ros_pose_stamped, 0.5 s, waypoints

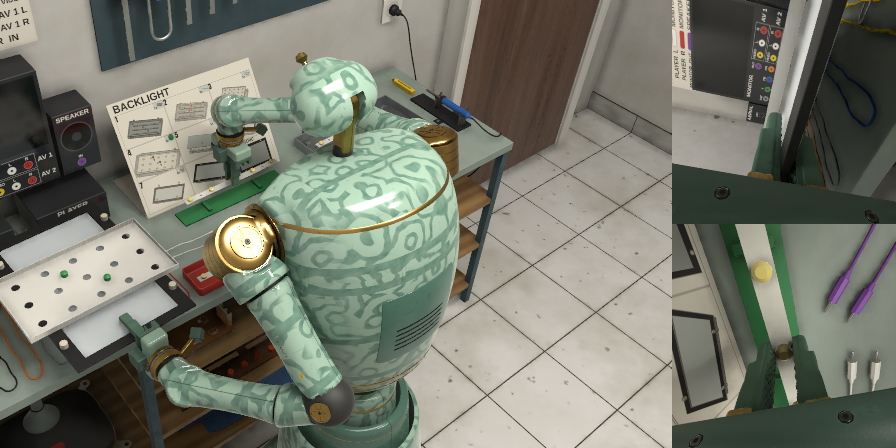R 600 -68 78, 0 0 -100, -100 -4 0, 17. L 298 388 110, 100 8 1, 1 1 -100, 7. Base. Camera -702 751 1314, 55 -50 -67, -63 -77 6
right_pose: {position: {x: 0.5999, y: -0.0682, z: 0.0776}, orientation: {x: 0.720, y: -0.694, z: -0.001, w: 0.001}}
right_gripper: {position: 0.0168}
left_pose: {position: {x: 0.2984, y: 0.3884, z: 0.1104}, orientation: {x: -0.515, y: 0.480, z: -0.480, w: 0.523}}
left_gripper: {position: 0.0067}
base: {forward: 0.0000, left: 0.0000, turn_left: 0.000}

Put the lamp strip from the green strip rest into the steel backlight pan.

right_pose: {position: {x: 0.5997, y: -0.0682, z: 0.0779}, orientation: {x: 0.720, y: -0.694, z: -0.001, w: 0.000}}
right_gripper: {position: 0.0000}
left_pose: {position: {x: 0.2987, y: 0.3883, z: 0.1120}, orientation: {x: -0.509, y: 0.475, z: -0.486, w: 0.529}}
left_gripper: {position: 0.0000}
base: {forward: -0.0006, left: -0.0327, turn_left: 0.000}
